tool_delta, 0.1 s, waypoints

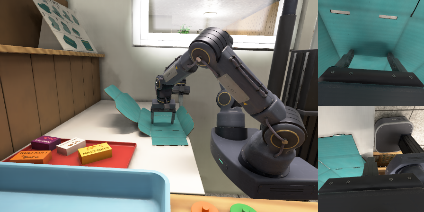R 149 274 1123, 1 91 -42, 100 0 3, 0. L 27 306 884, -1 95 32, -100 0 -3, 92. Base. Camera 323, 1 25 97, 100 -3 0

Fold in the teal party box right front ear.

R499503513501500501501 L505496511500501499501 B500500500
